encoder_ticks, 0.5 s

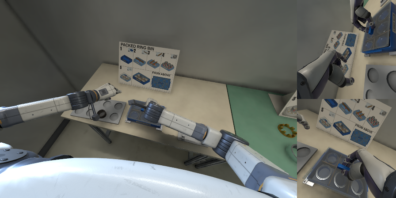R joints 38 13 -74 105 5 -84 91, 461 83 73, 2 29 -96, 99 -13 -1, 9, tips 15 34 124, 24 59 126, 6 59 125, -11 43 56, -22 42 51. L joints 28 76 -60 119 13 -17 25, 502 278 128, 53 6 -85, -55 78 -28, 39, tips 15 -10 124, 15 -84 125, 7 -44 74, -10 -40 66, -21 -40 59. Torso joints 830. Base. Head 9 54. Camera 122 12 671, 58 9 -81, 16 -99 0
2476,2194,1207,3245,2104,1089,3078,9,15,34,124,24,59,126,6,59,125,-11,43,56,-22,42,51,2370,2916,1361,3404,2201,1855,2327,39,15,-10,124,15,-84,125,7,-44,74,-10,-40,66,-21,-40,59,830,0,0,2048,2151,2666

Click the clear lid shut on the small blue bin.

2477,2197,1207,3244,2108,1082,3071,0,17,47,121,23,52,124,5,53,123,-10,43,56,-21,41,52,2370,2916,1361,3403,2201,1855,2327,39,15,-10,124,15,-84,125,7,-44,74,-10,-40,66,-21,-40,59,830,0,0,2048,2150,2666
